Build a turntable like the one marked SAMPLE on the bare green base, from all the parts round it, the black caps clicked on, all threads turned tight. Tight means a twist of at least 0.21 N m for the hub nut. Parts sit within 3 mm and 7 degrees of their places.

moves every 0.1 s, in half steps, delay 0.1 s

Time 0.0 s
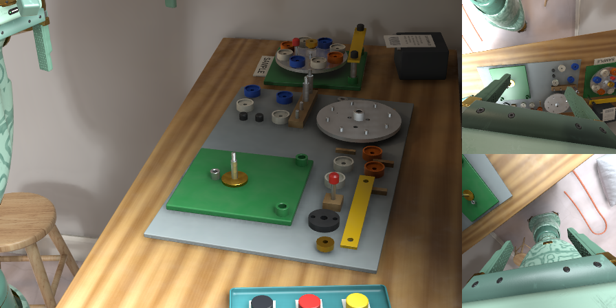C531 R417623508500600500443500418110e371576453 L478625605501600499557500582110e422579653

hold
B502501500
B506505500
L500500500 B512510500
R504500501 L504502501 B518515500
B522518500
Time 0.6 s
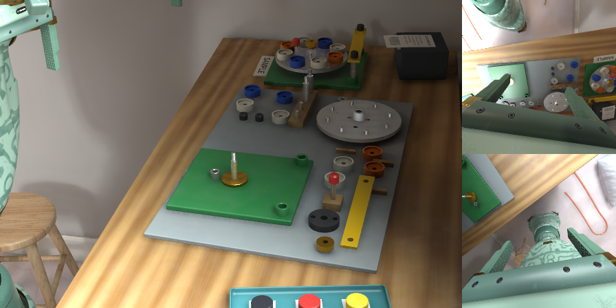C531 R421623509500600500443500418110e375576453 L482625606501600500557500582110e426579653

B525519500
B525519501
B524518501
B521516500
B516513500
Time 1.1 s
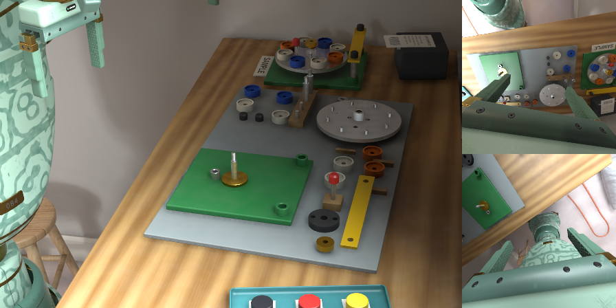C531 R438623510500600500443500418110e391576454 L499625607500600499556500583110e442579654

B510509500
hold
hold
hold
hold
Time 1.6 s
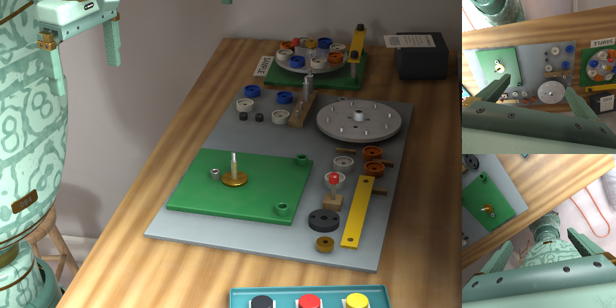C531 R443622510500600500443500418110e397576455 L503625607501600499556500583110e448579655

hold
hold
hold
R498500499 L498500499
R500512500e502510499 L501512498e484478483
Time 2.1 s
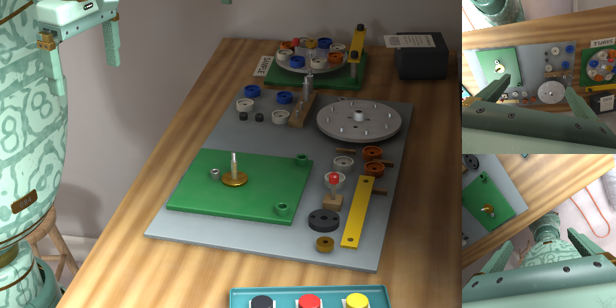C531 R443623510500600500443500418110e397576455 L503625607501600500556500583110e448579655

R502528499e507526496 L502528499e482490478
R501536496e509536492 L501534498e497528491
R500530500e508534494 L500530500500500500500e506552506
R497516503 L497518503e505540510
hold
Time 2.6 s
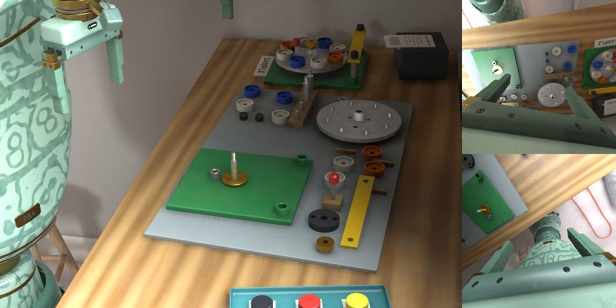C531 R443630510500600500443500418110e399582453 L504633607500600500557500582110e447583653

R496498501
L498498501
hold
hold
L500500500
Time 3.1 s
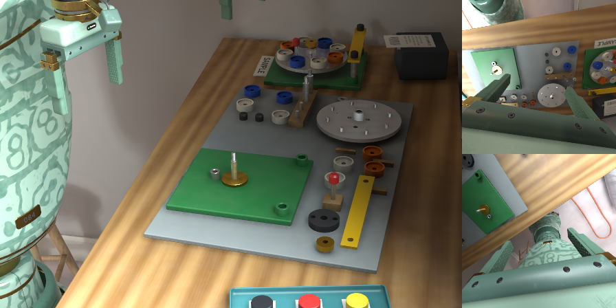C531 R443630510500600500443500418110e399583453 L503633608500600500556500583110e447584653

L503502503498502499500
L508508507494506500500
L513514512489510501500
L520522517485514502500
L526530516480518502500
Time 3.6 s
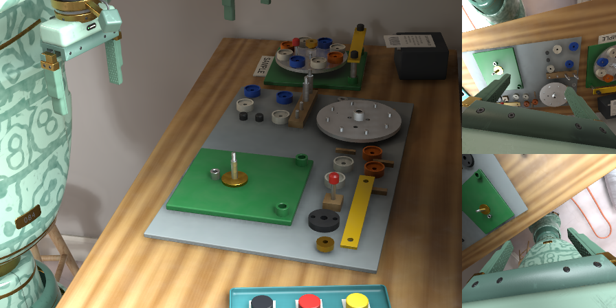C531 R443630510500600500443500418110e399583453 L506635609500600494561505579110e448588656

L531542514479524502500
L534552506479530502500e535584521
L538562493477536501500e547594512
L541568475475542501500e555596498
L544572457476548497500e563600484
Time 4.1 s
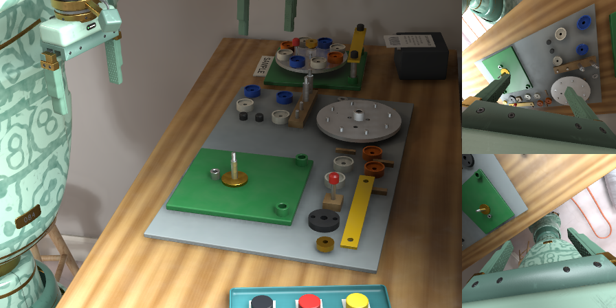C531 R443630510500600500443500418110e399583453 L515649610493596473580522556110e457609662

L543572436478554496500e571592465
L541568412481562492500e581582447
R498500499 L538562395485568489500e583572425
L533546376486572485500e582554410
L526534366491574483500e577534396
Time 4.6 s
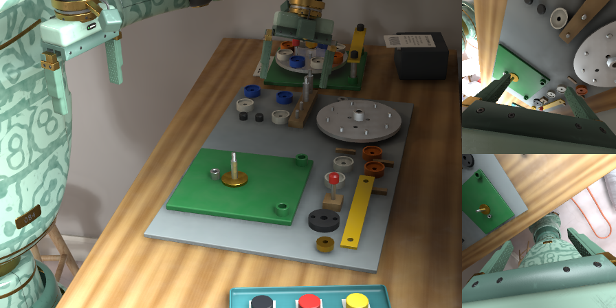C531 R443630510500600500443500418110e399583453 L527668588479591464597522498110e477633650

L520516364496574478500e569512389
L515504362499570477500e561496383
L510494369503562476500e547484385
L505484378508556475500e537470386
L503476392509550476500e526458393
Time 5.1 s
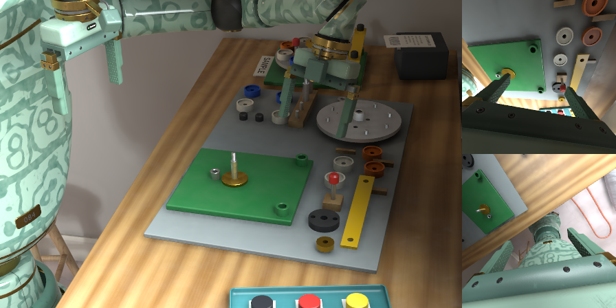C531 R443630510500600500443500418110e399583453 L531670551477595479578505438110e496636619

L502470404510548474500e514456404
L499468420512540474500e506456418
L499466435511534476500e497460432
L499470448510528480500e494466444
L499474462507520483500e496472457
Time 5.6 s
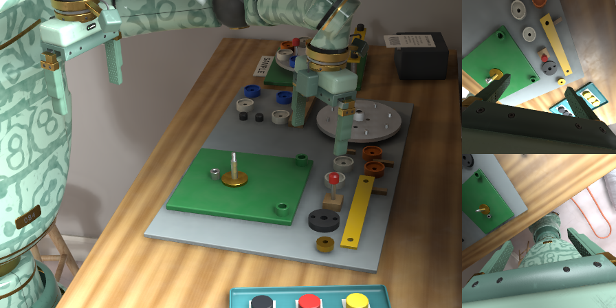C531 R443630510500600500443500418110e399583453 L532662528493600496548500412110e499624593

L499482477505512489500e495482475
L499490489504506495500
L499494498501502498500
hold
L500500500
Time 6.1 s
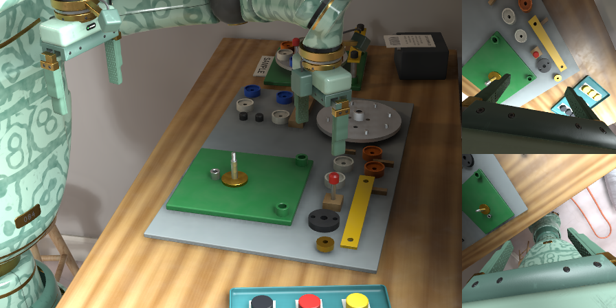C531 R443630510500600500443500418110e399583453 L532659524500600500540500408110e498620586

hold
L498504499500500500460
L499518496500500500460
L502538494500500500467
L502556492
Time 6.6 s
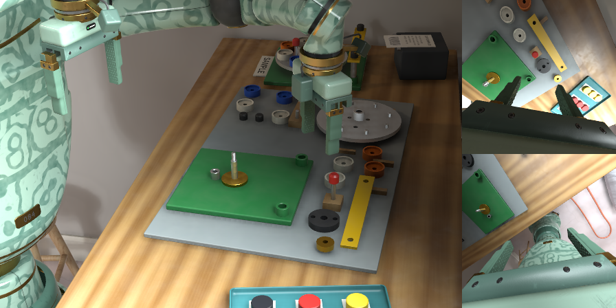C531 R443630510500600500443500418110e399583453 L532662523500600500540500408070e498621586

L503570490
L503580490
L503582490
L503570490
L502558492
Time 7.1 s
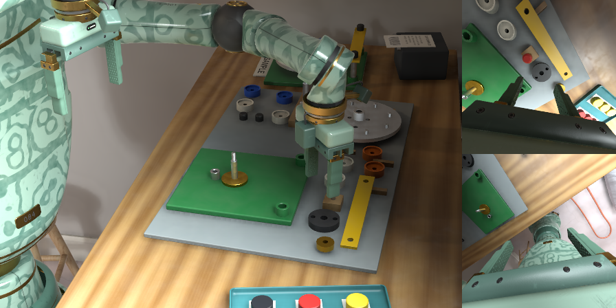C531 R443630510500600500443500418110e399583453 L533683521500600500540501408062e498632584

L501544496
L501530498
L498514499
L498502499
hold
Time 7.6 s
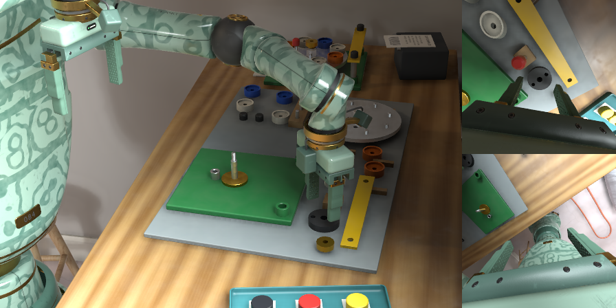C531 R443630510500600500443500418110e399583453 L533692520500600500540500408062e498638583

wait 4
L499498502
hold
hold
L496510499
L495524496498500499500
L497530497
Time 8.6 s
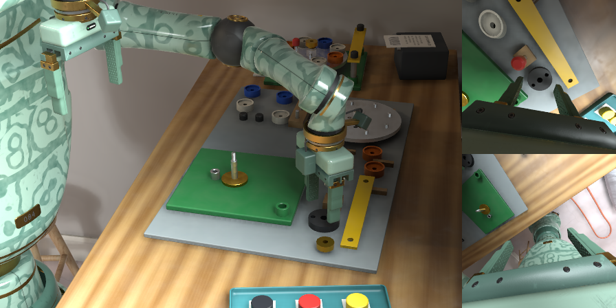C531 R443630510500600500443500418110e399583453 L533693520500600500540500408062e498639583

L498526499
L498518499
L500510500
hold
hold
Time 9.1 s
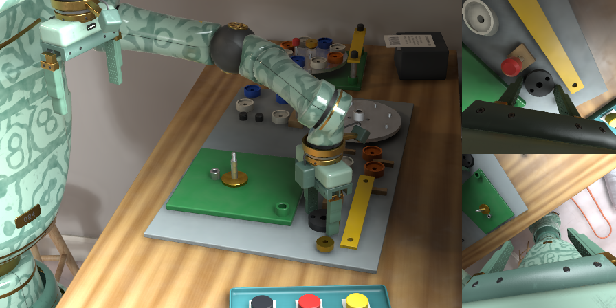C531 R443630510500600500443500418110e399583453 L533699519500600499540499408062e497642583

L498498501500500500483
hold
hold
L500500500
L500496500
L500478500
